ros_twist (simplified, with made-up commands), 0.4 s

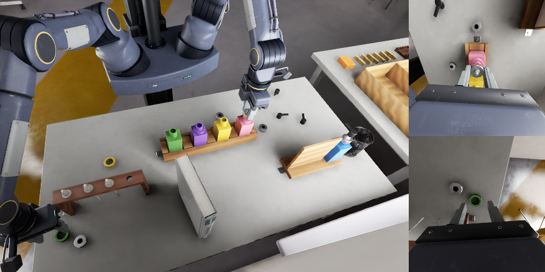R 567 -498 52, 0 0 -100, -1 -100 0, 50. L 475 152 139, 0 0 -100, 98 -21 0, 30. Base. Camera 826 -215 693, -48 28 -83, 44 90 5

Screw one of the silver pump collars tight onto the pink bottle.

right_twist: {linear: {x: 0.000, y: 0.000, z: 0.000}, angular: {x: 0.00, y: 0.00, z: 0.00}}
right_gripper: {position: 0.050}
left_twist: {linear: {x: 0.000, y: 0.000, z: -0.007}, angular: {x: 0.00, y: 0.01, z: 1.19}}
left_gripper: {position: 0.022}
cmd_vel: {linear: {x: 0.000, y: 0.000}, angular: {z: 0.000}}
